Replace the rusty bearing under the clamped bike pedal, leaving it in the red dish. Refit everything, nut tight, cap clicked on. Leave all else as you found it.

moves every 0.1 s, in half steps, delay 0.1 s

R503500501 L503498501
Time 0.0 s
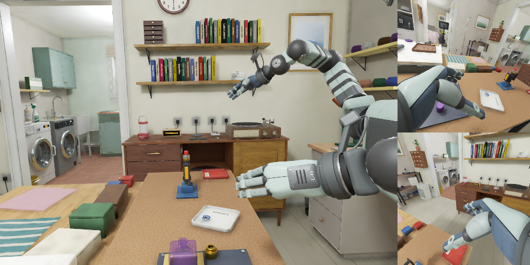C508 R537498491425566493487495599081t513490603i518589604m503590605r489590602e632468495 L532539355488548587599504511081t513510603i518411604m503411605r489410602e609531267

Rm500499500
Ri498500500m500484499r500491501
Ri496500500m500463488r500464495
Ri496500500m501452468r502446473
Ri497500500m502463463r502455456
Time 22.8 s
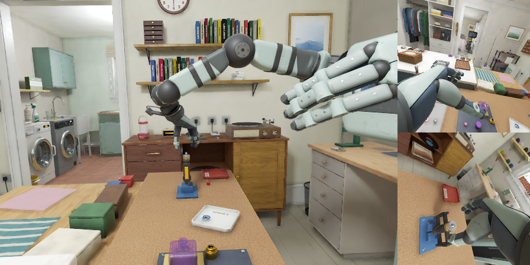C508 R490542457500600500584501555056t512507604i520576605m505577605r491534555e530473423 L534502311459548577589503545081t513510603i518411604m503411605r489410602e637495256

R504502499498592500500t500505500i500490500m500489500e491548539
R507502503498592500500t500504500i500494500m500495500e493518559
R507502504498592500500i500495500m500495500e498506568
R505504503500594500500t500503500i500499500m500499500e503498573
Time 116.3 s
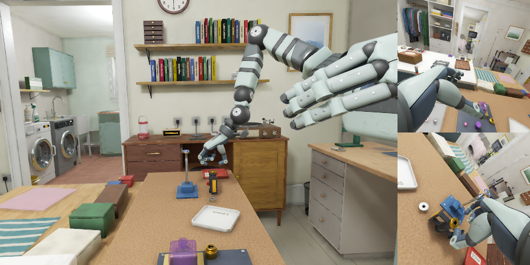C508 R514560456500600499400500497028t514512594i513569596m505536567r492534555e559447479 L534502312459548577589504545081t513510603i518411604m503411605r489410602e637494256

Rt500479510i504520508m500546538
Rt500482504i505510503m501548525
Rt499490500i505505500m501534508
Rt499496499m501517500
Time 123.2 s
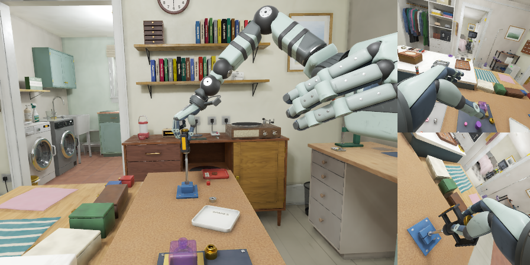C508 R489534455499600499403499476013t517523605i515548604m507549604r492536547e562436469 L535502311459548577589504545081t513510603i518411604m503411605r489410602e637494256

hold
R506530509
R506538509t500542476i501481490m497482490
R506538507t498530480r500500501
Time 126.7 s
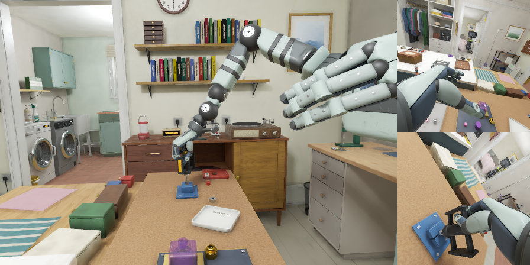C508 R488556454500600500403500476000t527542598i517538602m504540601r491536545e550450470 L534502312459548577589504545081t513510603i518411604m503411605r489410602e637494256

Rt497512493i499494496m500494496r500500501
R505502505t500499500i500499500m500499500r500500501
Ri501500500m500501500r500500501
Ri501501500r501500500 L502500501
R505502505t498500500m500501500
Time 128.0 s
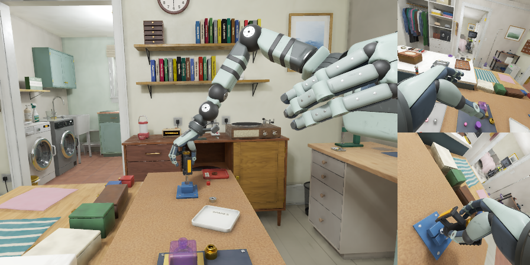C508 R488557455500600499403500476051t508502603i520566605m505565605r492533555e550450471 L534502312459548577589504545081t513510603i518411604m503411605r489410602e637494256

Rt506510502r500501500
Rt508513502r500500498
Rr500500498
hold
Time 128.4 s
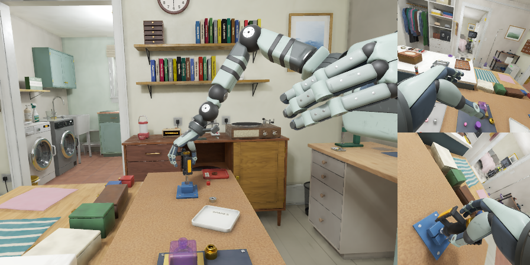C508 R488556455500600499403500476047t511508604i520567605m506568605r492534557e550450471 L534502312459548577589504545081t513510603i518411604m503411605r489410602e637494256

hold
hold
R504498501
R505498503e504504507
hold
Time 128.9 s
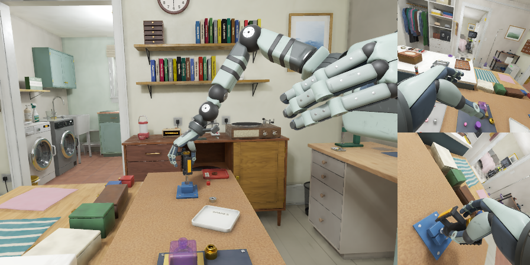C508 R488556455500600499403500476044t512511604i520567605m506568605r492534556e551450471 L534502312459548577589504545081t513510603i518411604m503411605r489410602e637494256

R505498503
hold
hold
R505498503
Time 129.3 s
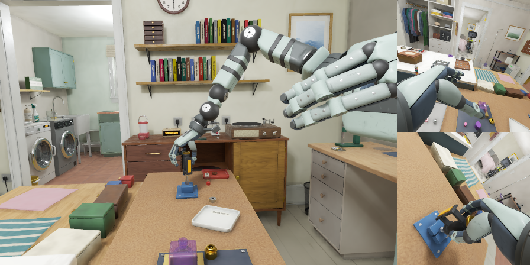C508 R489556455500600499403500476044t513511604i520567605m506568605r492534556e551450472 L534502312459548577589504545081t513510603i518411604m503411605r489410602e637494256

hold
hold
R503498503
R505498503
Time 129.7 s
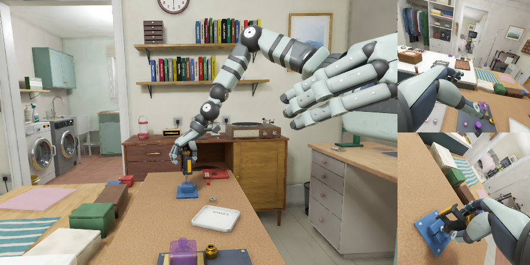C508 R489556456500600499403500476044t513511604i520567605m506568605r492534556e552450472 L534502312459548577589504545081t513510603i518411604m503411605r489410602e637494256

hold
R505498503
hold
hold
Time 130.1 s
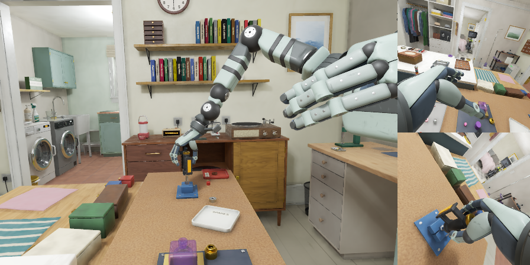C508 R490556456500600499403500476044t513511604i520567605m506568605r492534556e552450473 L534502312459548577589504545081t513510603i518411604m503411605r489410602e637494256

R502500501
hold
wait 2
R502490501t500503500i500497500m500497500
R502480501t500504500i500498500m500499500r500500499
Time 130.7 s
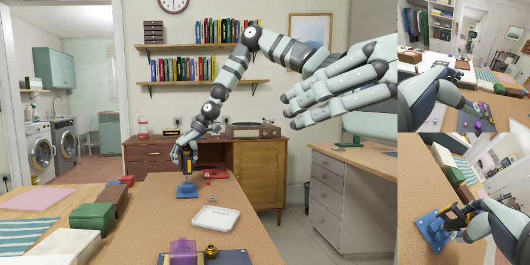C508 R490555456500600499403500476044t513511604i520567605m506567605r492534556e552449473 L534502312459548577589504545081t513510603i518411604m503411605r489410602e637494256

R502468500t501519497i499491499m499492498r500500498
R502462500t500502500i500498500m500498500r500499500
R502466500t500506499i500496500m500496500
R502474500500496500500t500494501i501502501m500501501r500500501
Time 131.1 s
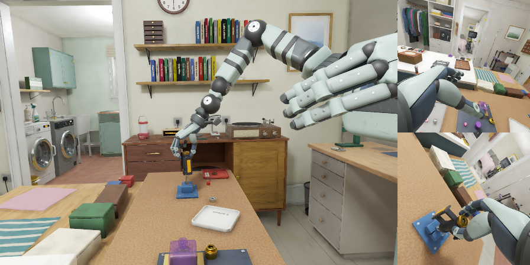C508 R490548456500600499403500476031t513519604i519562605m505563604r492533555e556444472 L534502312459548577589504545081t513510603i518411604m503411605r489410602e637494256

R502486501500476500500m500500501
R502496500500450500500
R502500500500426500500
R502500500500410500500
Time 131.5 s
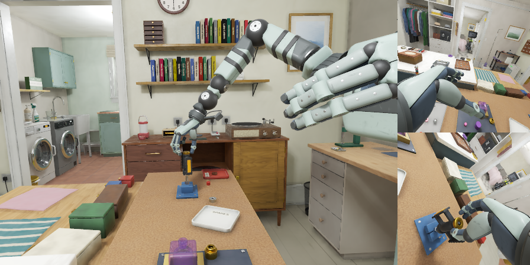C508 R490547456500600499417500444035t513515604i520563605m505563605r492534556e556446474 L534502311459548577589504545081t513510603i518411604m503411605r489410602e637494256

R501500498500402500500
R503500495500400500500
R505498497500402500500
R505498497500404500500
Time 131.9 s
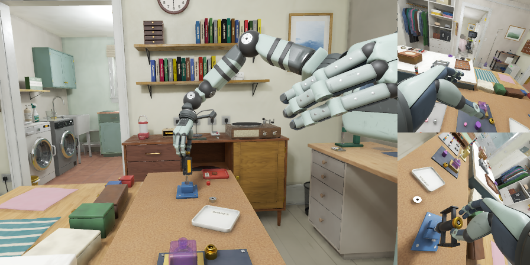C508 R490547456500600499478499403035t513515604i520563605m505563605r492534556e548457473 L534502312459548577589504545081t513510603i518411604m503411605r489410602e637494256

R506498499500418500500
R504498501500438500500
R504498499500466500500
hold
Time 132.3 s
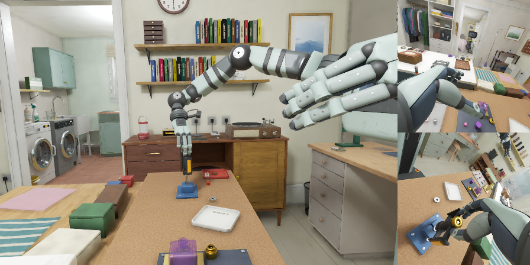C508 R490547456500600499525499403035t513515604i520563605m505563605r492534556e542466471 L534502312459548577589504545081t513510603i518411604m503411605r489410602e637494256

R504498499500498500500
hold
hold
hold
R503502503t500503500i500496500m500496500
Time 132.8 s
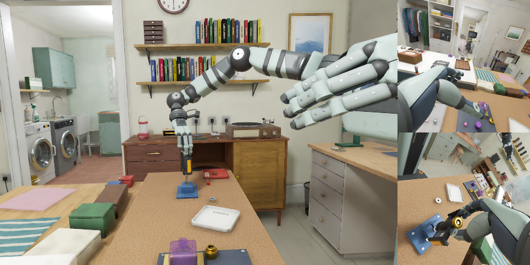C508 R490547455500600499526499403035t513515604i520563605m505563605r492534556e542467470 L534502312459548577589504545081t513510603i518411604m503411605r489410602e637494256

R503502505t500505500i500497500m500497500
Rt501519496i499490498m500491497r500500498
Rt500501500i500499500m500499500r499500500
Rt500508498i499495499m500495499r500500499
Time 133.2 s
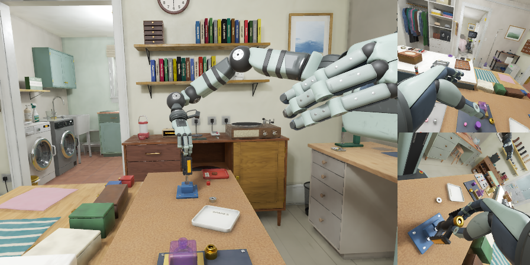C508 R490547456500600499526499403021t513523603i520557605m505556604r492534555e542467471 L534502312459548577589504545081t513510603i518411604m503411605r489410602e637494256

R504498499t500495501i500503500m500503501r500500501
Ri500500501m500500501
Rt500496501i500502501m500497501
hold
Rm500495500
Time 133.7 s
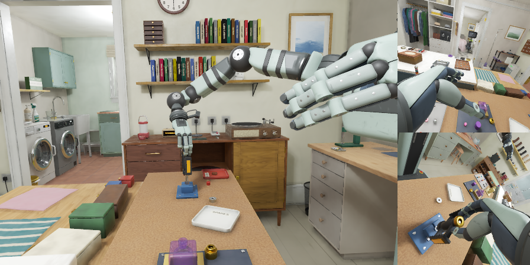C508 R490547456500600499526499403025t513519604i520559606m505555606r492534556e542467471 L534502312459548577589504545081t513510603i518411604m503411605r489410602e637494256

Rm500494500
Rt500504499i500497499m500498499
Rt501511498i500493499m500496498r500500498
Rt501518495i499490497m499494496
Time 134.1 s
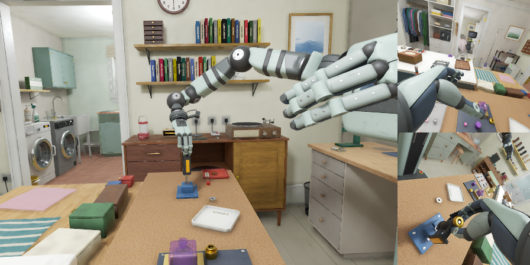C508 R490547456500600499526499403021t513521604i520556605m505552605r492534555e542467471 L534502312459548577589504545081t513510603i518411604m503411605r489410602e637494256

R502500501t501512497i500494498m500495497r500500497
R504504499t501511497i499494498m500493497
R504508499r500500498
R504514499t501511498r500500498
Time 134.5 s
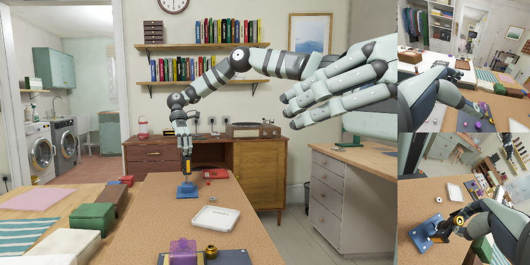C508 R490547456500600499526499403017t512523604i520554605m505551604r492534552e542467471 L534502312459548577589504545081t513510603i518411604m503411605r489410602e637494256

R504520501t501514496i499493498r500500498
R504526501t502516496m499494498r500500498
R502532501t502518495i499493498r500500498
R503538503r500500498
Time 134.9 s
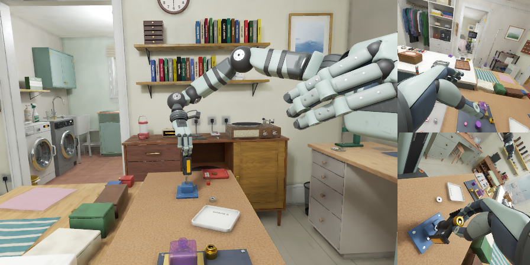C508 R490548456499600500526500403017t512523604i520554604m505550604r492534550e541468470 L535502311459548577589504545081t513510603i518411604m503411605r489410602e637494256

R503542503r500501498
R505542503
R505542503
R507542503
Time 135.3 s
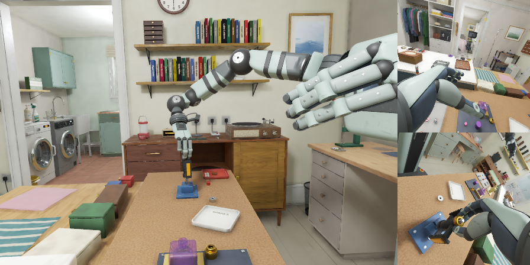C508 R490551456499600500526500403016t512523604i520554604m504550604r492535548e540471470 L535502311459548577589504545081t513510603i518411604m503411605r489410602e637494256

R505538503r500501499
R505534503
hold
hold
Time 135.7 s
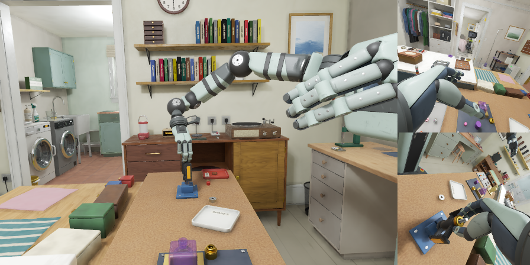C508 R490553456499600500526500403016t512523604i520554604m504550604r492536547e540472470 L535502311459548577589504545081t513510603i518411604m503411605r489410602e637494256

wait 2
R507516503t501509498i500497499m500497499
R507508503t501500500i500499500m500499500
R504502501t501499500i500501500m500501500
R504498501
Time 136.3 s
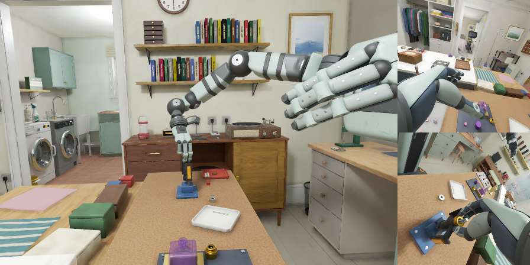C508 R490553456500600500526500403018t512522604i520554604m504550605r492536547e540471470 L534502311459548577589504545081t513510603i518411604m503411605r489410602e637494256

R506496501t500499500i500501500m500501500
R506494501t500499500i500501500m500501500
R504484501t500495500i500505500m500506500
R504472499t501493500i500508501m500513500r500499504
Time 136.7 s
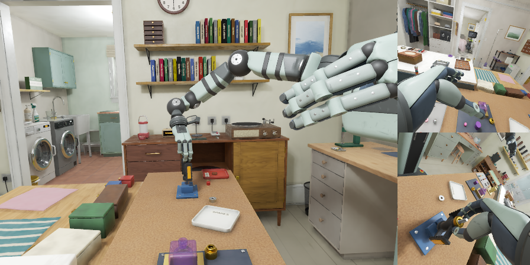C508 R490552456500600499526499403022t512520604i520556604m504552605r492536547e541470471 L534502312459548577589504545081t513510603i518411604m503411605r489410602e637494256

R504458499500502500500m501513500r500498505
R504452499500506500500t501498501m501507501r500498506
R514464489500514500500r500499505
R526484478500524500500m500499500
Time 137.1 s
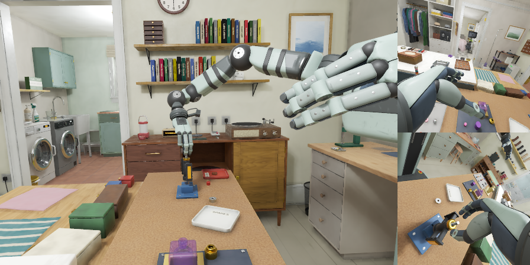C508 R491543456500600499522499402037t512514604i520563605m505565605r492534553e544462471 L534502312459548577589504545081t513510603i518411604m503411605r489410602e637494256

R534502471500530500500t500501500
R536514471500532500500e519456495
R536522471500534500500e518466498
R535528473500534500500e513476495
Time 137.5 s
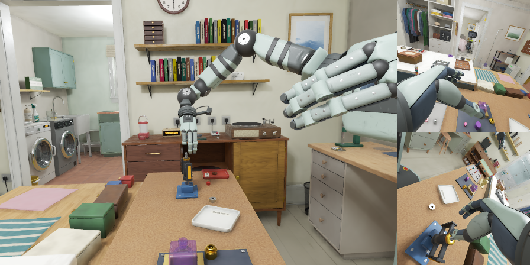C508 R498545449500600499499499400035t513515605i520563605m505563605r492534555e548451469 L534502311459548577589504545081t513510603i518411604m503411605r489410602e637494256

R533530476500534500500e507484496
R531532474498534500500e506490499
R529534477498534500500
R528538479500534500500
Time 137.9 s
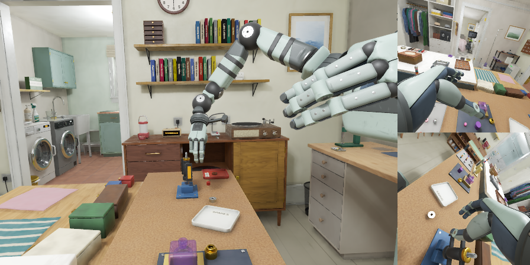C508 R505552443500600499473499404035t513515604i520563605m505563605r492534555e550449469 L534502312459548577589504545081t513510603i518411604m503411605r489410602e637494256

R526540479500534500500
R524542480500534500500
R521544483500534500500
R517544486500534500500
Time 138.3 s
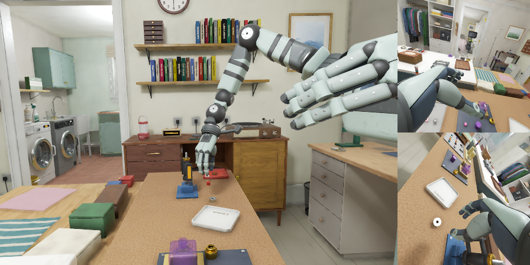C508 R510561439500600499449499414035t513515604i520563605m505563605r492534555e548452469 L534502312459548577589504545081t513510603i518411604m503411605r489410602e637494256

R514548490500534500500
R511546493500532500500
R507538496500526500500
R504524499500518502500
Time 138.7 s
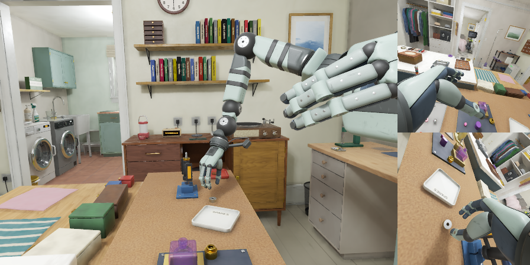C508 R512571437501600499429500429035t513515604i520563605m505563605r492534555e545459470 L534502312459548577589504545081t513510603i518411604m503411605r489410602e637494256

R502512500
R502504501500502500500
hold
R502498501
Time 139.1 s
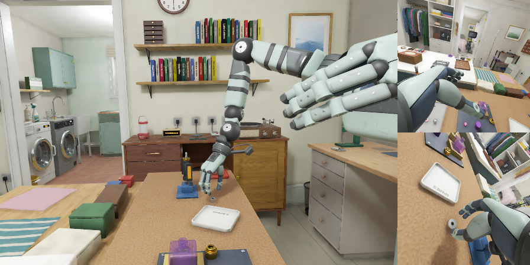C508 R513574437500600500425500434035t513515604i520563605m505563605r492534555e544460470 L534502312459548577589504545081t513510603i518411604m503411605r489410602e637494256

hold
hold
R498508499
R493518497
R495526497
